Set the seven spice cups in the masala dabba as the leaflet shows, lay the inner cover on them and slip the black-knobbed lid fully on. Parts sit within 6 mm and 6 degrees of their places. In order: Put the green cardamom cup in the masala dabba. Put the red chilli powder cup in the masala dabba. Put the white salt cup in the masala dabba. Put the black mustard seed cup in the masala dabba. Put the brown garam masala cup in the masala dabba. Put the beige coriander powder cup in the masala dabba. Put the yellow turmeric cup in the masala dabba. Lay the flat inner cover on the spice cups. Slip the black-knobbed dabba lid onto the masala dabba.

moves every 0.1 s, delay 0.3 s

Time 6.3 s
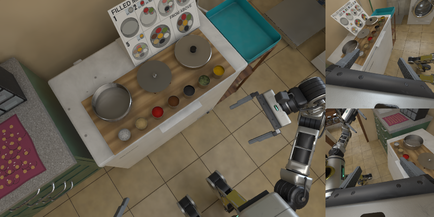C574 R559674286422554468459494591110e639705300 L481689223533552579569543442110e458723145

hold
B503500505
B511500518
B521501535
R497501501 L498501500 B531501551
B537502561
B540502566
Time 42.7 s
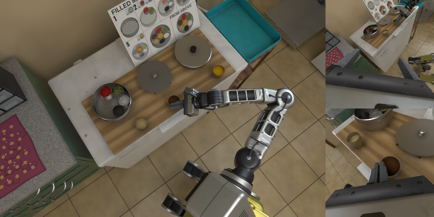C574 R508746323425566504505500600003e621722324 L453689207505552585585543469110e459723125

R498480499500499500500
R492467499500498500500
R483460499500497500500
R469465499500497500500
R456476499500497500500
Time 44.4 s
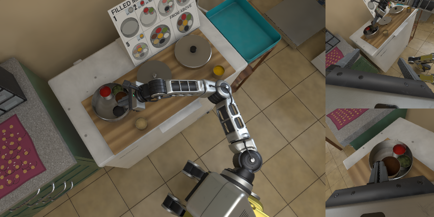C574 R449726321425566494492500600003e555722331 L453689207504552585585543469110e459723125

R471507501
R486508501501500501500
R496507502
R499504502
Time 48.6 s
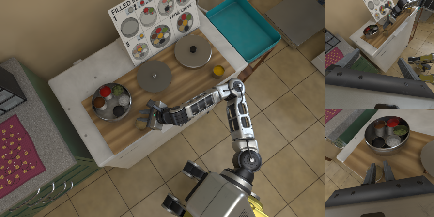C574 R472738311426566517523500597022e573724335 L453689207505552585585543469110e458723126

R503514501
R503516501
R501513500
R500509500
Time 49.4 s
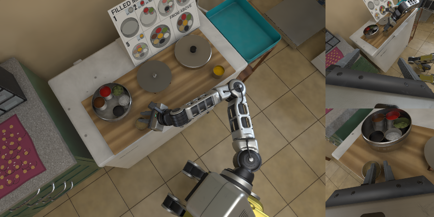C574 R473745311426566517523500597022e575727335 L453689207505552585585543469110e458723126

hold
hold
hold
hold
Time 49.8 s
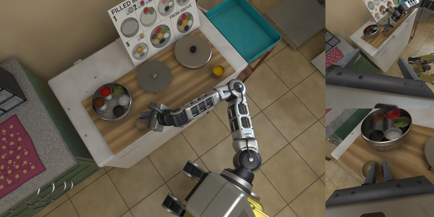C574 R473746311426566517523500597004e575727335 L453689207504552585585543469110e458723126

hold
R500491500
R498479501500501500500
R491465503500502500500
R481458506500503500500
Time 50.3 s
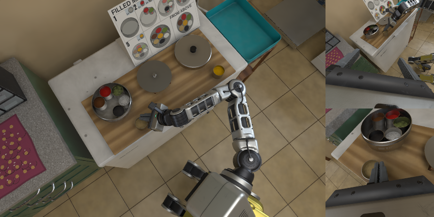C574 R473746311427566517523500597003e575727335 L453689207505552585585543469110e458723126

R467464510500503500500
R455477514500503501500e462485490
R448490516501503501500
R447497516501502501500
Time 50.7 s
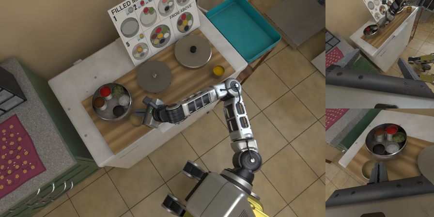C574 R467730313427566519526500597003e568722334 L453689207504552585585543469110e458723126

R448501516500502501500
R453503515500502501500
R468507510501502501500
R483509505
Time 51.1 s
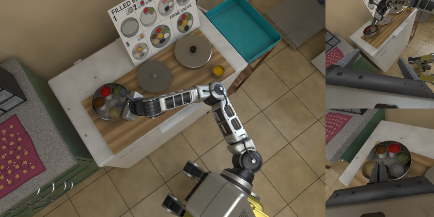C574 R448726319428566522529500596003e551718329 L453689207504552585585543469110e458723126

R494508503
R498505501500500500500
hold
R500501500
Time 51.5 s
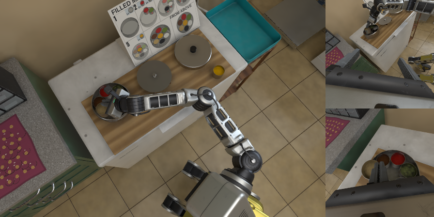C574 R433729323428565524531500595003e540718323 L453689207504552585585543469110e458723126

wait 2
R501505500501500499500
R501510499503500498500
R500516499
R500519499
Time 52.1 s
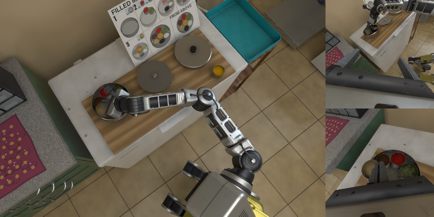C574 R433730323428565524531500595003e540718323 L453689207505552585585543469110e458723126

R500521500
R499521500
R499517500
R500511499
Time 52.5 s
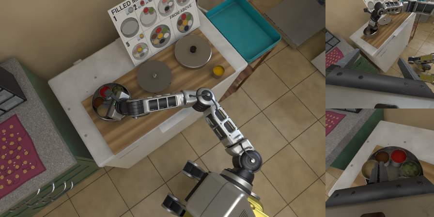C574 R433736323429566525531497595003e540721323 L453689207505552585585543469110e458723126

R500506499
R500504500
hold
hold
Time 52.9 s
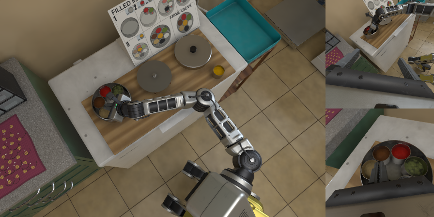C574 R433744323429566525531497595003e541724324 L453689207505552585585543469110e458723126

R500500500500500500511
hold
hold
hold
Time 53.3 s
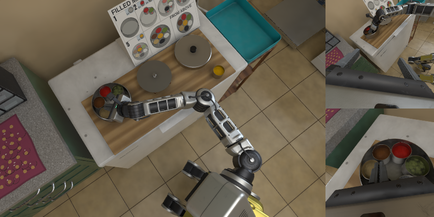C574 R433745323429566525531497595003e541725324 L453689207505552585585543469110e458723126

R500499500
R500492500500501500500
R503483501500503500500
R516478506500505500500
R531479512500506500540
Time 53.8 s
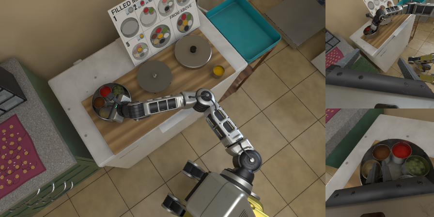C574 R433745323429566525531497595014e541725324 L453689207505552585585543469110e458723126

R542486517500507500540
R548495518499507500540
R551500518499506500522
R551502518500506500500
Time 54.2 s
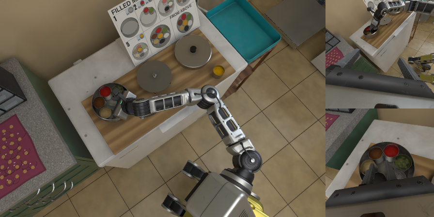C574 R442736326431566531538497592044e545721326 L453689207505552585585543469110e458723126

R551502518500506500500e547501511
R551501519499506500500e546499507
R551500519499506499500e546499504
R550500518499507499500
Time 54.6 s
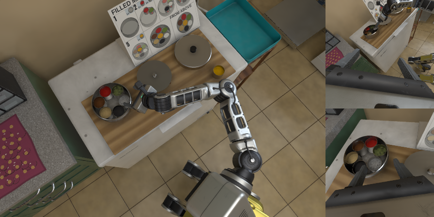C574 R464735334434565537547497588076e563723333 L453689207505552585585543469110e458723126

R551501518500507500500
R551502519500506500500
R551500519499506500500
R551500518499506500500
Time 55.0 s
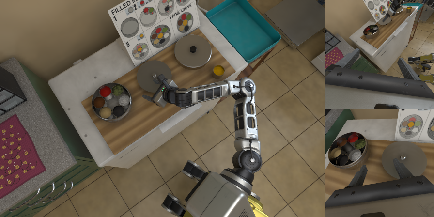C574 R486735342438566543556498583076e583722335 L453689207505552585585543469110e458723126

R550500518500506500500
R550500518500507500500
R551501518499507499500
R551501518499506499500
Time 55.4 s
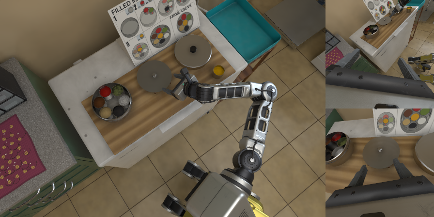C574 R505735349441565547562499578076e605723331 L453689207505552585585543469110e458723126

R550501519500506500500
R550502519500507500500e536503470
R551504518500507500500e533505468
R550504518500506500500e528504468
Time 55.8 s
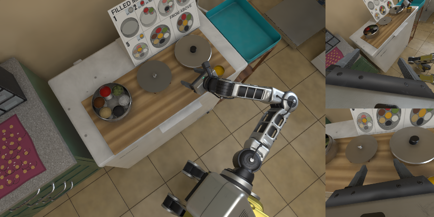C574 R528735357446566552569499572076e625723321 L453689207505552585585543469110e458723126

R547505517499506500500e523503471
R542505515499506500500e518504475
R530504510500504500500
R517502506500502500500
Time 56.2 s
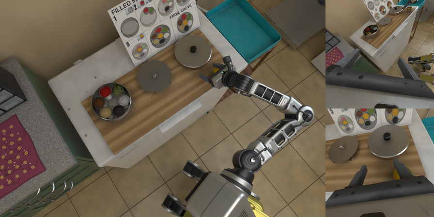C574 R549737365451565558576499565076e639724307 L453689207505552585585543469110e458723126

R508501503
R504501502
hold
hold
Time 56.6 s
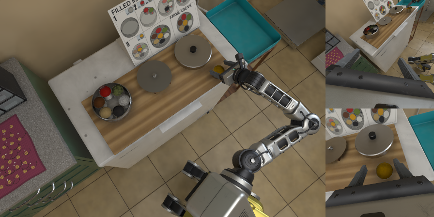C574 R563738369454566560580500560076e645725299 L453689207504552585585543469110e458723126

hold
R502506500
R504512501
R503513501
R502511500
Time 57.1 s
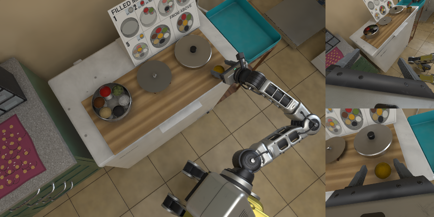C574 R564738370454566560580500560076e645725298 L453689207505552585585543469110e458723126

R501507500
R500504500
hold
hold
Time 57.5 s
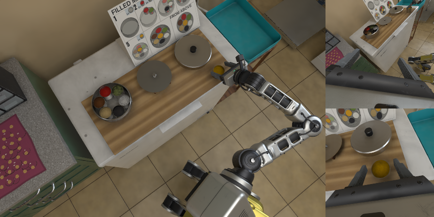C574 R565743370454566560580500560076e646725296 L453689207505552585585543469110e458723126

R500500500500501500472
hold
hold
hold
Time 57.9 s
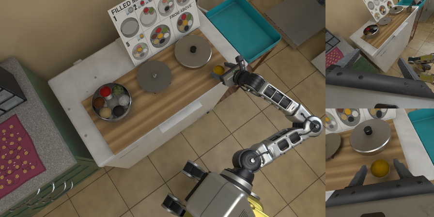C574 R565744370455566560580500560076e647725296 L453689207505552585585543469110e458723126

hold
R500500500500500500492
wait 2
R500491500
R499480500
R492467497
R482459494e485497524
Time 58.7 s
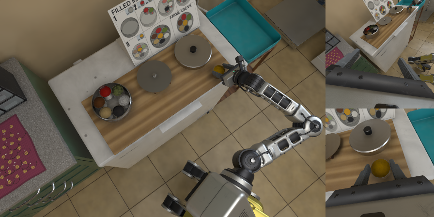C574 R565744370455566560580500560055e646725296 L453689207505552585585543469110e458723126

R469465491e477497533
R457477488e471495537
R450489485e466496538
R448496484
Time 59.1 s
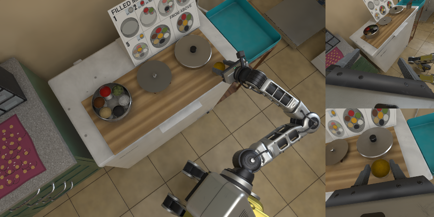C574 R561732369455566560580500560055e643724302 L453689207504552585585543469110e458723126

R448499484
R448500484
R448500484500501500500
R448500484
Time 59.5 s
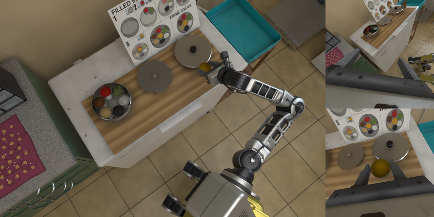C574 R541725363455566560580500560055e629722318 L453689207504552585585543469110e458723126

R448500484
R448500483
R448500483
R449500484
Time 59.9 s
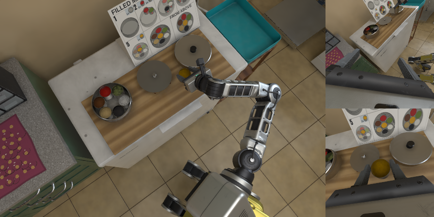C574 R519725356456566561581500559055e606723331 L453689207504552585585543469110e458723126

R449499484e446494499
R448499484e447493495
R448500484501500501500e448494491
R448500484
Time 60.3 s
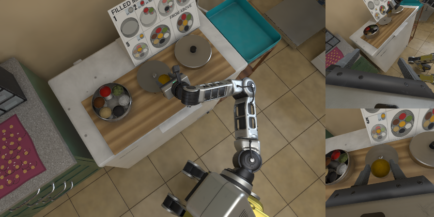C574 R499725350456566561581500559055e581723335 L453689207504552585585543469110e458723126

R449500483
R449499483500500500500
R448500484
R448500485
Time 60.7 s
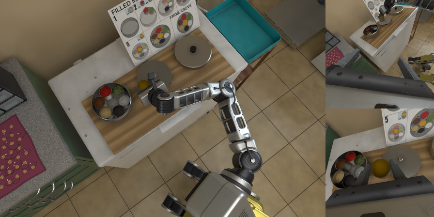C574 R473725342456566561581500558055e558720332 L453689207504552585585543469110e458723126

R452502485500500501500
R458504487
R472508492
R487510497
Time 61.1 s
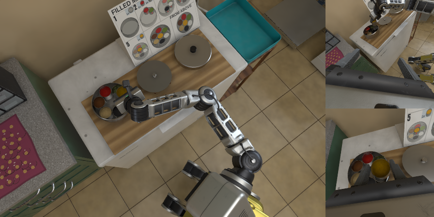C574 R451726335457566561582499558055e538717322 L453689207504552585585543469110e458723126

R497509500
R500505501
hold
R500500500
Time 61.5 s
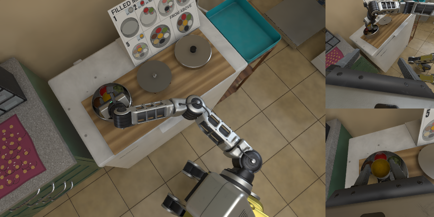C574 R438728331457566561582500558055e528717313 L453689207504552585585543469110e458723126

hold
hold
R500507500
R500514501501500499500
R500520501
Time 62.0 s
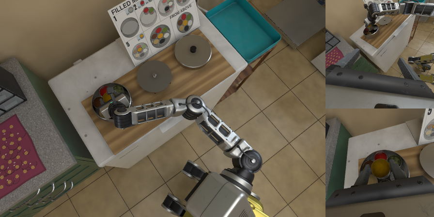C574 R438730331456566561582500558055e528717314 L453689207505552585585543469110e458723126

R500522500
R500520500
R500515500
R500509500
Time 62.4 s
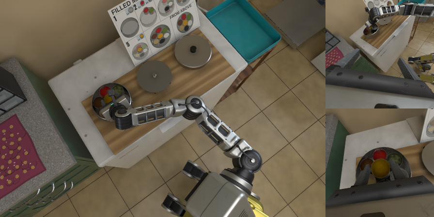C574 R438736331457566562582499558055e529720314 L453689207505552585585543469110e458723126

R500505500
hold
hold
hold
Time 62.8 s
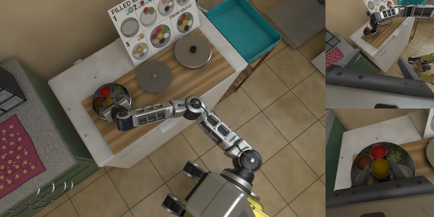C574 R438742331457566562582499558055e529723315 L453689207505552585585543469110e458723126

R500500500500500500510
R500500500500500500504
R500495500
R501486500500499500500
R509482507500497501500
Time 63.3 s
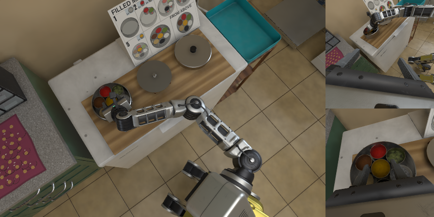C574 R438742331457566562582499558060e529724315 L453689207504552585585543469110e458723126

R525485518500496501500
R537491527500496501500
R542496530500495500500
R543500531500495500483
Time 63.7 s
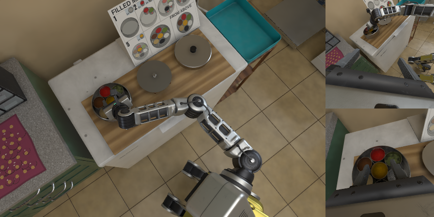C574 R441737333455565561580500560059e531722317 L453689206505552585585543469110e458723126

R543503531500495500500
R543506531500495500500
R543507531501495500500
R541508529501496500500
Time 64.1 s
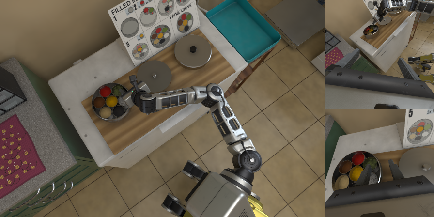C574 R459735346450565558575500566042e550724329 L453689207505552585585543469110e458723126

R538510527500496500500
R530509522500497500500
R520506515500498500500
R511504508
